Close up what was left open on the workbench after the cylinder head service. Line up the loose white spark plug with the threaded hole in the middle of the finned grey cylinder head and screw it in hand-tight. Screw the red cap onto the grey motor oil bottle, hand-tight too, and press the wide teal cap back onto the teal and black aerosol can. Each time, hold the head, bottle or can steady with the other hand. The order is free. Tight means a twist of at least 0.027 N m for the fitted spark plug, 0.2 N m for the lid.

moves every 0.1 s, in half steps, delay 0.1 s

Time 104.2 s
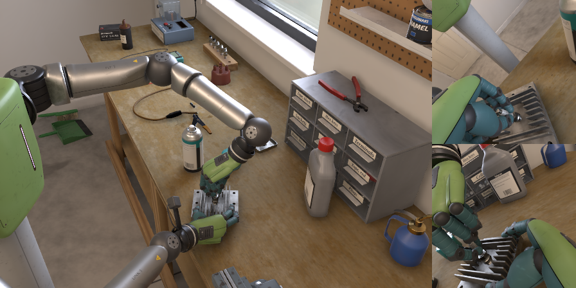C537 R495716453504541591600500496079t515502624i524596626m507596625r490543556l478542551e425684339 L497706464500600499599500516000t516461625i524447625m506444625r490457556l478458551e459639515

L500498500502492500500t499508500i500492501m501494500r500501504
L500500500502464500500r500500502
L500502502500434500500t500503500m500498500r500500502l500500502e481502549
L498502502498410500500r500500502e468498571
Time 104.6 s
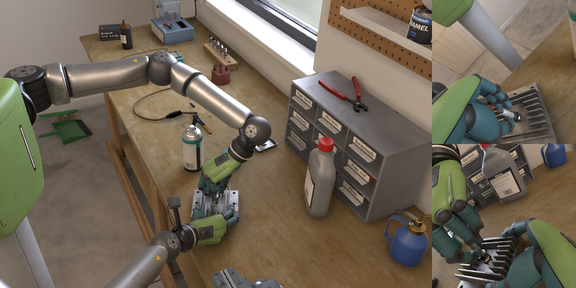C537 R495716453504541591600500496079t515502624i524596626m507596625r490543556l478542551e425684339 L497706464501600500598499522014t515467624i524438626m507438625r490459562l479461555e459640517

L498498500498398500500r500500502l500500502e458496585
Rt501511501 L498498500498390500500i500501500e448494590
L500500500500392500500r500501501l500500502e444488585
L500500500500392500500r500501501e442482575
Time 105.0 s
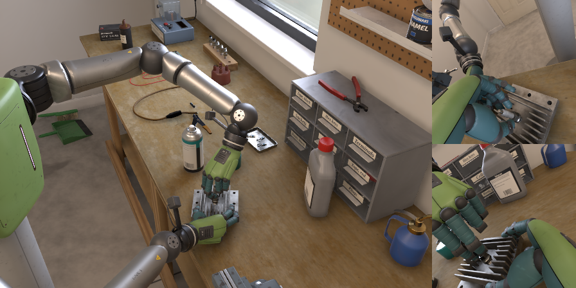C537 R495716453504541591600500496079t515502624i524596626m507596625r490543556l478542551e425684339 L497706464500600501561499579017t515469624i523437626m507437625r490459564l478461558e450639534

L500498500498396498500r500501501l501500501e446472562
L498500500498412498500l501500501e460462542
L498500500498430500500e477456522
L500500500500438500500
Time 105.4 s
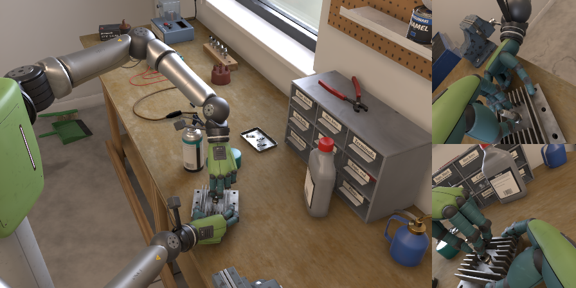C537 R495716453504541591600500496079t515502625i524596626m507596625r490543556l478542551e425684339 L497706464500600501481499598017t515469624i523438626m507437625r490460566l479461559e440633547

L500500498500442500500
L498500498498444500500e496468499
L498500498500446500500e495496505
L500500500500446500500e495522509
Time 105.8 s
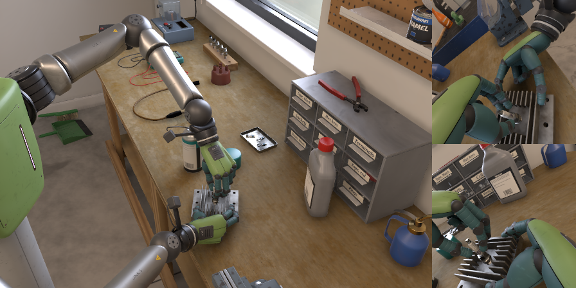C537 R495716453504541591600500496079t516502625i524596626m507596625r490543556l478542551e425685339 L497706464500600500440500580017t515469624i523438626m507437625r490460566l479461560e438624547

L502500500500442500500e499542508
L502500500500426500500e506560501
L502500502500412500500e520552485
L502500502500402500500e541528460
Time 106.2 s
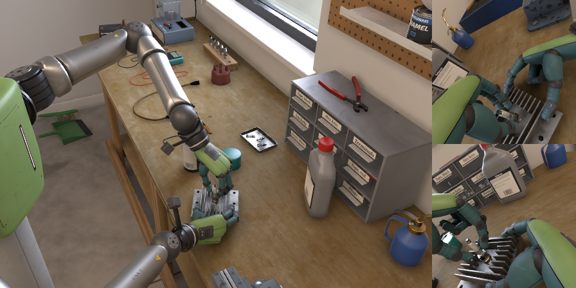C537 R495716453504541591600500496079t516502625i524596626m507596625r490543556l478542551e425685339 L496706464499600500414499551017t515469624i523438626m507437625r490460566l479461560e438632549

L504500499502394500500e556512437
L504500499502392500500e561508422
L500500500502390500500e560502412
L500500500502390502500e554502409
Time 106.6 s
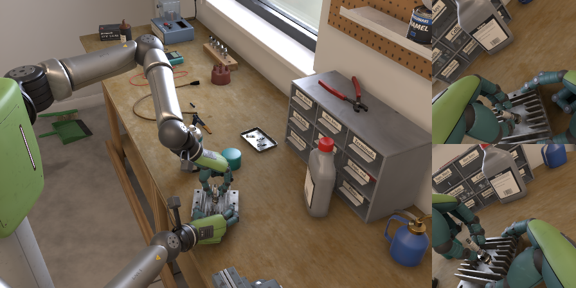C537 R495716453504541591600500496079t516502625i524596626m507596625r490543556l478542551e425685339 L497706464500600499405500468017t515469624i523438626m507437625r490460566l479461560e448637537

L502502500502392502500e544512415
L500502500502392502500e539500418
L500502498500390502500e532468416
L500500498500404502500e522448426
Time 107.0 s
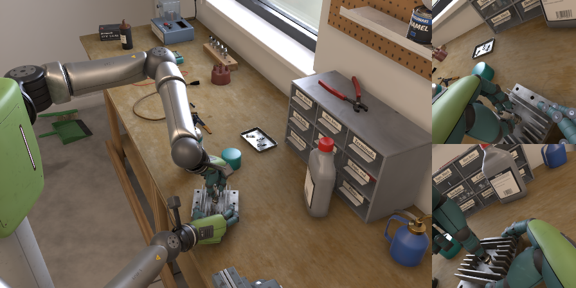C537 R495716453504541591600500496079t516502625i524596626m507596625r490543556l478542551e425685339 L497706465501600500459500409017t515469624i523438626m507437625r490460566l479461560e458638519

L500498500500418502500e513446439
L502498502500452502500e507468465
Le502488486
L500500500500498500500
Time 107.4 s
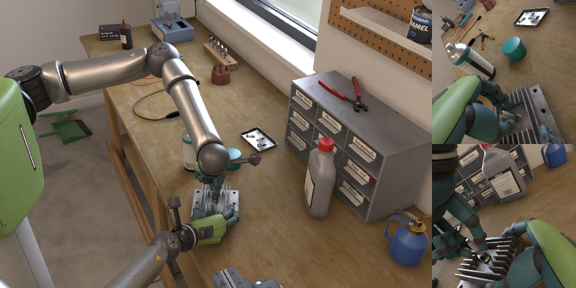C537 R495716453504541591600500496079t516502625i524596626m507596625r490543556l478542551e425685339 L497706464500600500514500401017t515469624i523438626m507437625r490460566l479461560e461628507

hold
hold
Lt500498500i500503500m500502500
Lt500495500i500506500m500504500
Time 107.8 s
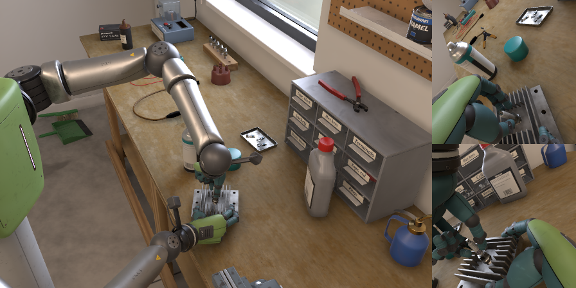C537 R495716453504541591600500496079t516502625i524596626m507596625r490543556l478542551e425685339 L497706464500600500517500401017t515469624i523438626m507437625r490460566l479461560e461628507

Lm500504500
Lt500496500i500506500m500505500
Lt500496500i500506500m500505500
Lt500501500i500506500m500505500
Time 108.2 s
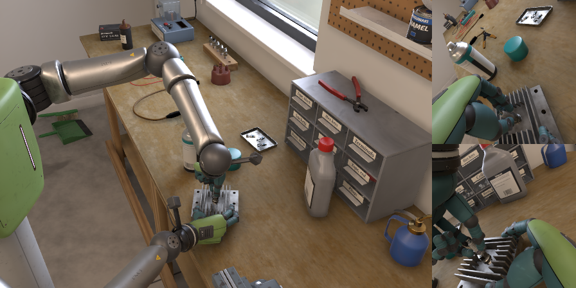C537 R495716453504541591600500496079t516502625i524596626m507596625r490543556l478542551e425685339 L497706464500600500517500401006t515465625i524445626m507442625r490460566l479461560e461628507

Lm500505500
Lt500496499m500501500
Lt501490497i499503498m499502498r500500499l500500499
Lt501485496i499505498m499503498r500500497l500500497
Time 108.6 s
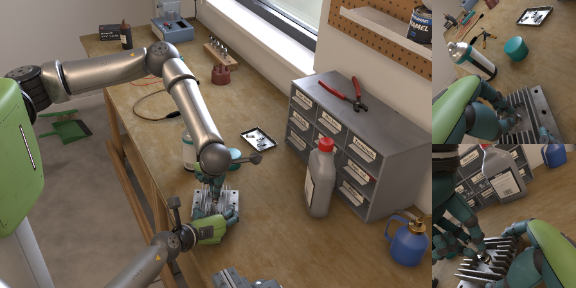C537 R495716453504541591600500496079t516502625i524596626m507596625r490543556l478542551e425685339 L497706464500600500517500401003t515465625i524449626m507445626r490460566l479461560e461628507

L500500500500504500500m499505497
L500500500500528500500i498505498r500500497l501500497
L500500502500560500500i498505498r500500497l501499498
L500500502500584500500l501499498e487474534
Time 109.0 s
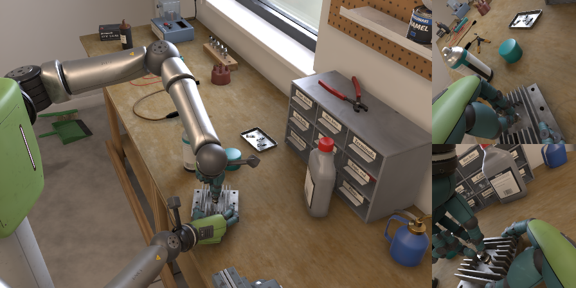C537 R495716453503541591600500496079t516501625i524596626m507596625r490543556l478542551e425685339 L497706464500600500502500400000t515462624i523450625m506445625r490460562l479461556e461627507

L498500502500602500500i499504498r500500497l500500498e479468550
L498500502500608500500e473472563
L498500502500610500500r500499497l500500498e466478574
L498500502500610500500
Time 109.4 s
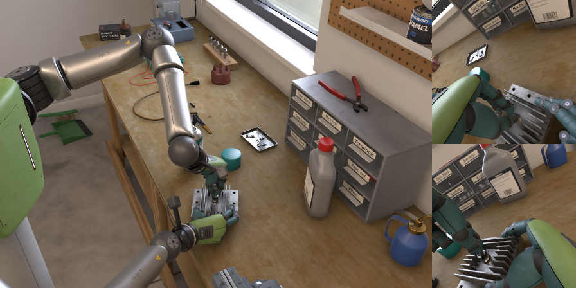C537 R495716453503541591600499496079t516501625i524596626m507596625r490543556l478542551e425685339 L497706464500600500433500426000t516462624i523450625m506446625r491460559l479460554e457622517

Rt499511500 L498500500498610500500e450514600
L500500500498610500500t499489496r499499498l500499498
L500500502498608498500
L500498500498598498500e450498560
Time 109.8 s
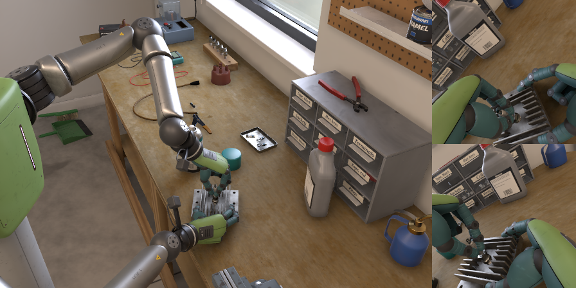C537 R495716453504541591600499496079t515502624i524596626m507596625r490543556l478542551e425685339 L497706464499600500400499500000t516462624i524450625m506445625r490459557l479459552e447623536

L500500500498586498500r500498499l500499499e465486535
L500500500498576498500e478480517
L500500502498564500500
L502498502498552500500
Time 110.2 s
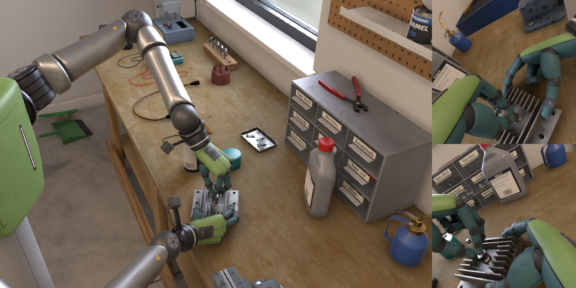C537 R495716453504541591600500496079t515502624i524596626m507596625r490543556l478542551e425685339 L496706464500600500420499559000t516461624i524450625m506445625r490457556l478458551e439620545

L504498499500548498500e498504502
L504498499500546498500e498536514
L502498500500550498500t498490496m500506497e497562521
L502498500500558498500e500574516
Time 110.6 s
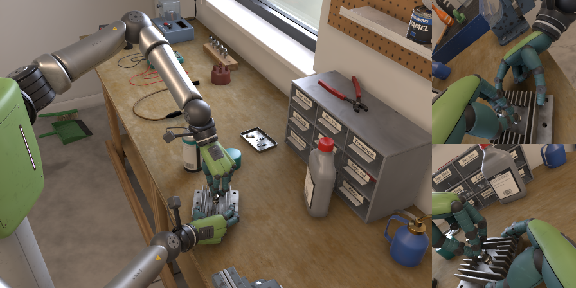C537 R495716453504541591600500496079t515502624i524596626m507596625r490543556l478542551e425684339 L497706464500600500446500584000t516462624i524450625m506445625r490457556l478458551e438621546

L502498500500564500500e507576505
L502498500500570500500e515572490
L502498502500586500500e530558469
L502498502500602500500e547538445
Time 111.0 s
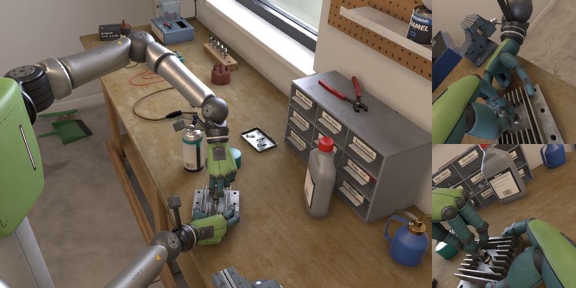C537 R495716453504541591600500496079t515502624i524596626m507596625r490543556l478542551e425685339 L497707464500600500486500599000t515462624i523450625m506445625r490457556l478458551e440637547

L502498500500610500500e558522427
L502498500500612500500e560512414
L502498500502612500500e557506407
L500498498502608500500e549494406
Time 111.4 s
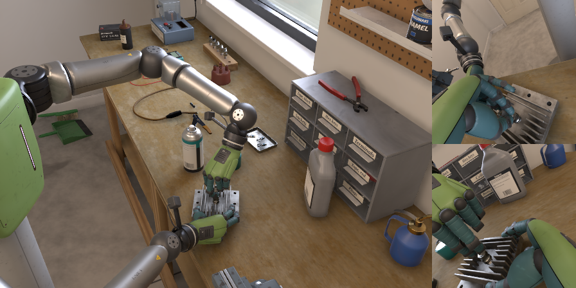C537 R495716453504541591600500496079t515502624i524596626m507596625r490543556l478542551e425685339 L497707465501600499568500573000t515462624i524450625m506445625r490457556l478458551e451643533

L500498498502594502500e539488420
L500496500504576501500e527492435
L500496500502544502500e513496466
hold
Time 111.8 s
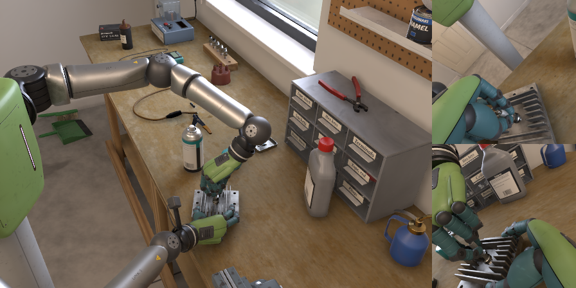C537 R495716453504541591600500496079t515502624i524596626m507596625r490543556l478542551e424685339 L497706464500600499598500519000t515462624i524450625m506445625r490457556l478458551e459642517

hold
Lt497490497i499503499
L500498500502500500500t499495499i500502500m500503499
Lt501500500i500500499m500500499
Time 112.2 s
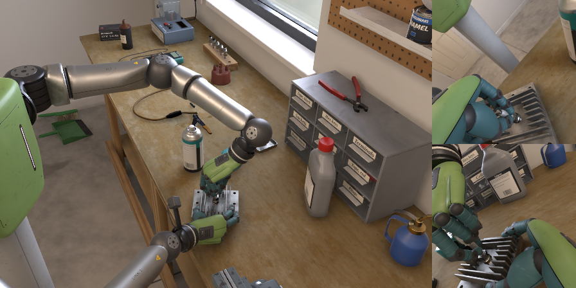C537 R495716453504541591600500496079t515502624i524596626m507596625r490543556l478542551e425684339 L497706464500600499599500516000t515462624i524450625m506445625r490457556l478458551e459641515

Lt500501500i500499500m500499500
L500500500500494500500t500502500i500498500m500498500
L498500500500466500500t499502500i500498500m500498500
L498500500500436500500t500503500i500496500m500497500
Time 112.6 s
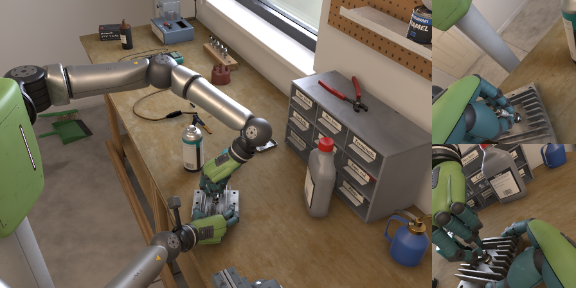C537 R495716453504541591600500496079t515502624i524596626m507596625r490543556l478542551e425684339 L497706464500600500598500518003t516463624i524448625m506443625r490457556l478458551e459642515

L500500500500412500500t500505500i499491499m500495500r500501502l500501501e470500569
Rt501511501i499493501 L500500500500400500500t500503500i500487500m500496500r500502506l501502505e459494581
L498500500500394500500t500502500i500489500r500502504l500502504e448494588
L498500500500390500500i500497501r500503504l501501506e442490587
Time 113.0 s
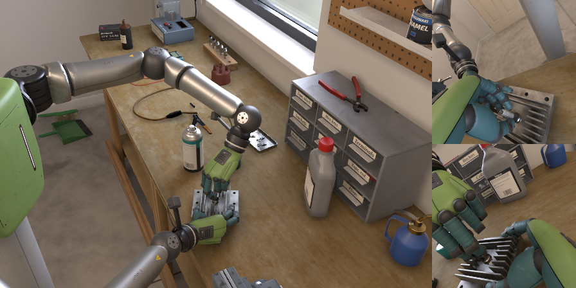C537 R495716453504541591600500496079t515502624i523596626m507596625r490543556l478542551e425684339 L497706464500600501563500578015t515468624i524437625m506438625r490459559l478460553e453642529

L500500500498392498500t500501500r500501505e441484579
L500500500498398498500i500503500l501501504e447474564
L498500500498412500500r500499503l500500502e460464542
L498500500500426500500r500500502l500500501e473462526
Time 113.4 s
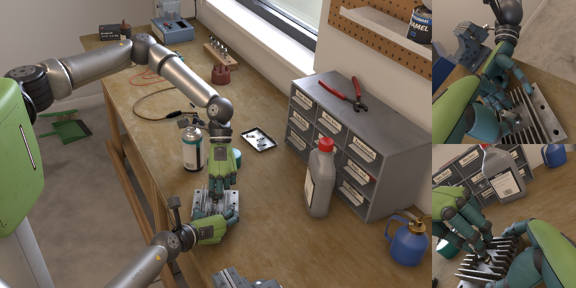C537 R495716453504541591600500496079t515502625i523596626m507596625r490543556l478542551e425684339 L497706464500600500489500599016t515469624i524437625m506438625r490460565l479461559e441638545

L498500500500434500500r500500501e482464515
L498500500500436500500
L498500498500440500500e493486505
L500500498500442500500e493514507
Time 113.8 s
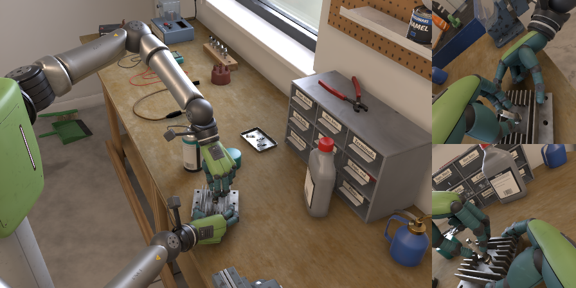C537 R495716453504541591600500496079t515502625i523596626m507596625r490543556l478542551e425685339 L497706465500600501443499582016t515469624i524437625m506438625r490460566l479461559e437630549

L502502500500440500500e497526505
L502500502500432500500
L502500500500424500500
L502500500500416500500
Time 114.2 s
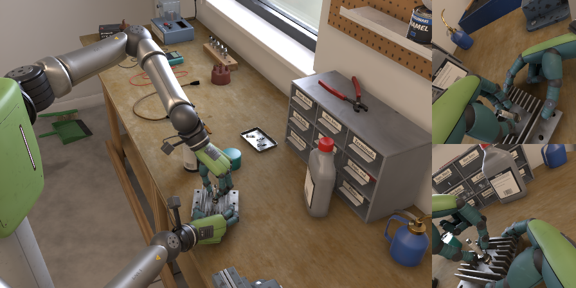C537 R495716453504541591600500496079t515502625i523596626m507596625r490543556l478542551e425685339 L496707464499600500415499552016t515469624i524437625m506438625r490460566l479461559e437634550

L502500500500404500500e545508451
L502500500502396500500e557504433
L504500499502390500500e563506418
L502502500502388500500e560512412
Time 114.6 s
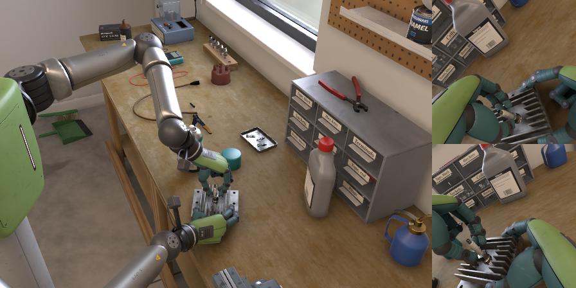C537 R495716453504541591600499496079t515502625i523595626m507596625r490543556l478542551e425685339 L497706464500600499401500485016t515469624i524437625m506438625r490460566l479461559e445636540

L502502500502390502500e550516414
L500500500500392502500e543512417
L500502500500392502500e537484418
L500502500503394504500e530456417
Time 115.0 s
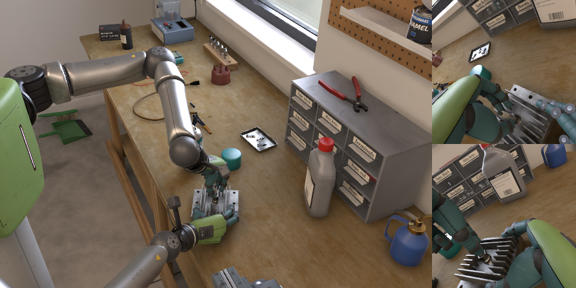C537 R495716453504541591600499496079t515502625i523595626m507596625r490543556l478542551e425685339 L497706464501600499445500417016t515469624i524437625m506438625r490460566l479461559e456639523

L500500500503406504500e522444426
L500498500500424502500e512450444
L500498500500458500500e506472469
hold
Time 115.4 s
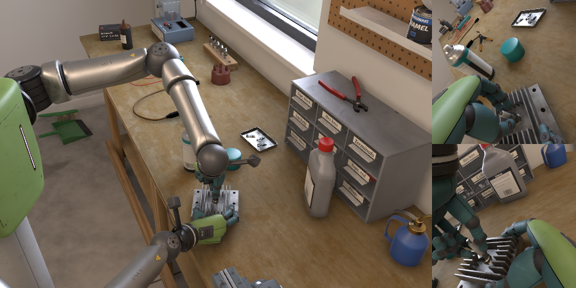C537 R495716453504541591600499496079t515502625i523595626m507596625r490543556l478542551e425685339 L497706464500600500515500401016t515469624i524437625m506438625r490460566l479461559e461629507

L500500500
Rt499511500i500494501
Lt500497500i500503500m500503500
Lt500496500i500504500m500504500
Lt500496500i500504500m500504500
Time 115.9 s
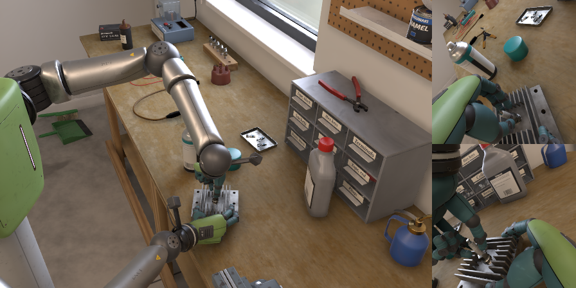C537 R495716453504541591600500496079t515502624i524596626m507596625r490543556l478542551e425685339 L497706464500600500517500401015t515468624i524438625m506438625r490460566l479461559e461628506

Lt500496500i500505500m500504500
Lt499500500i500505500m500504500
Lt500501500i500505500m500504500
Li500505500m500505500
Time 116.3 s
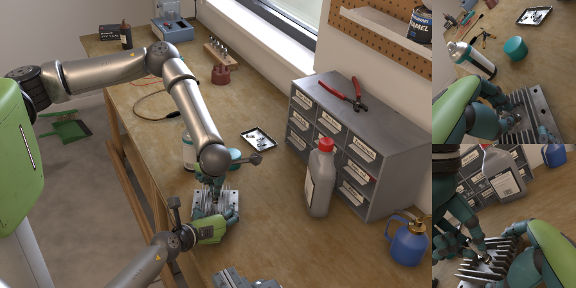C537 R495716453504541591600500496079t515502624i524596626m507596625r490543556l478542551e425685339 L497706464500600500517500401006t515465625i524444625m506443625r490460566l479461559e461628506

Li500504500m500505500
Lt500496499i499501499m500501499
Lt500492498i499501499m500501498r500499498l500500498
L502500500500506500500t500493498r500500497
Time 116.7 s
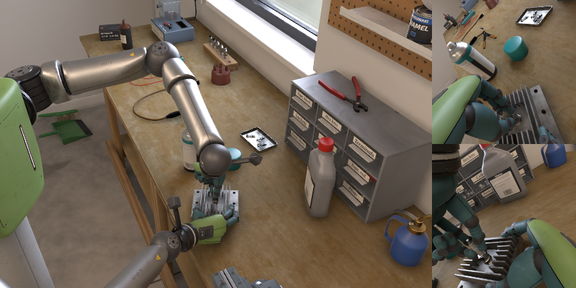C537 R495716453504541591600500496079t515502624i524596626m507596625r490543556l478542551e425685339 L497706464500600500517500401004t515466624i524448625m506447626r490460566l479461559e461628506

L500500500500534500500t500493498i499502499m500503498l501500497
L500500500500566500500t500493498i499503498r500500497
L500500502500588500500i499503499r500500497l501499498e485472537
L500500502500600500500t500492498m500504499r500500497l500500498e479468550
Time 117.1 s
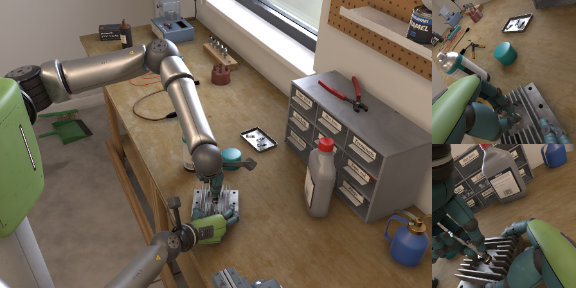C537 R495716453504541591600500496079t515502624i524596626m507596625r490543556l478542551e425685339 L497707464500600500498500400002t515464624i523448625m506446625r490460563l479461557e460626509

L498500500500610500500t500491497i500503499m500504498r500500497l500500498e471472565
L498500500498610500500t500489496i499504498l500500498e465478576
L498500500498610500500r500499497l500499498e455502593
L498500500498608500500i499505498m500505498l500499498e448520601
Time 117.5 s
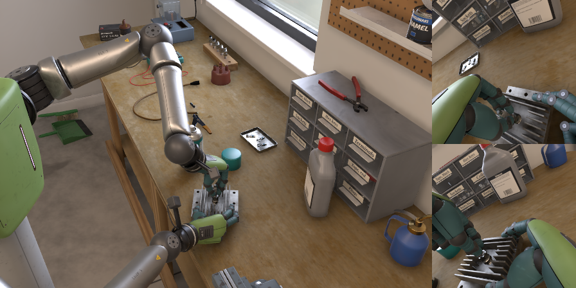C537 R495716453504541591600500496079t515502624i524596626m507596625r490543556l478542551e425685339 L497707464500600500422500438001t516463624i523448625m506446625r491460559l479460554e454620522

L500498500498610498500t500490497e440534604
L500498500498608498500r499499499l500499499
L500498500498594498500
L500498500498582500500
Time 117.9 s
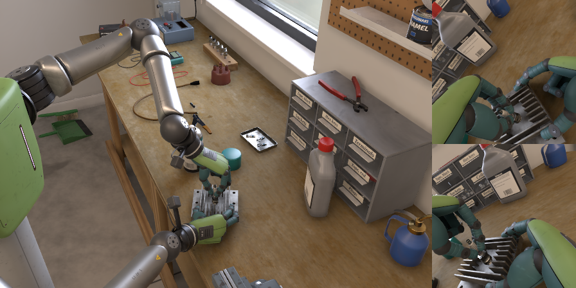C537 R495716453504541591600500496079t515501624i524595626m507595625r490543556l478542551e425685339 L497707464499600501401499515001t516463624i524448625m507446625r490459557l478459552e443625542

Rt501511501 L500500500498572500500t499490497m499507497r500499499e482482515
L500498500498564498500
L502498500498554498500
L504498499500550500500e499514504
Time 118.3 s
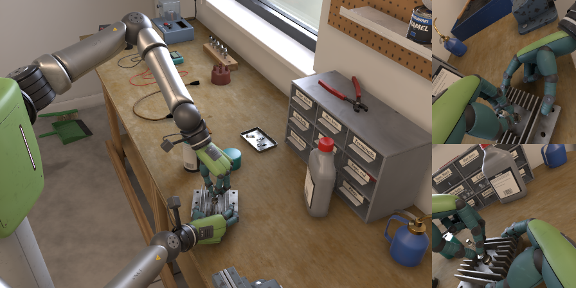C537 R495716453503541591600500496079t515501624i524595626m507595625r490543556l478542551e425684339 L496707464500600501421499561001t516463624i524448625m506446625r490458556l478458551e438622546

L504498499500550500500e498544512
L502498502500556500500e498562514
L500498502500564498500
L502498502500566498500
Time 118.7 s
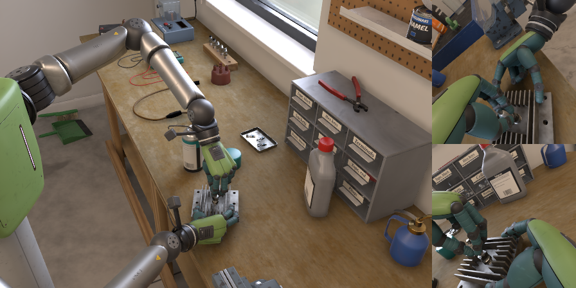C537 R495716453504541591600499496079t516501625i524595626m507595625r490543556l478542551e425685339 L497707464500600500455499589001t516463624i524449624m506447625r490458556l478458551e438629548

L502498500500576500500
L502498500500590500500
L502498500500602500500e552522438
L502498500500608500500e559512421
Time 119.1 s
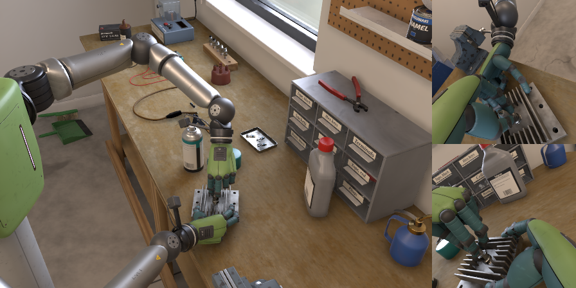C537 R495716453504541591600499496079t516502625i524596626m507596625r490543556l478542551e425685339 L497707464500600500512500599001t516463624i524448625m506447625r490458556l478458551e443638543

L502498500502612500500e560508410
L500498500502612500500e553504405
L500498500502604500500e544500411
L502498500502590502500e533498424
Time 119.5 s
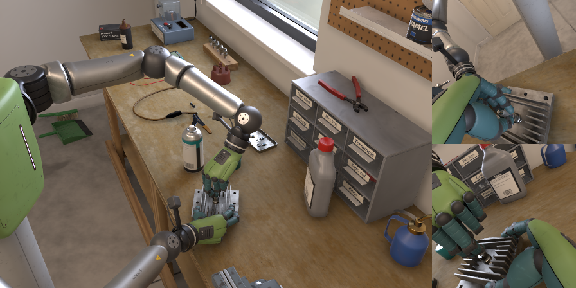C537 R495716453504541591600499496079t516502625i524596626m507596625r490543556l478542551e424685339 L497707464501600499581500559000t516463624i524448625m506447625r490458556l478458551e455640526

L500498500504562501500i499504499m500505498r500499500l500500499e521496448
L500498500504530499500
hold
Lt498492497i499503499m499504498
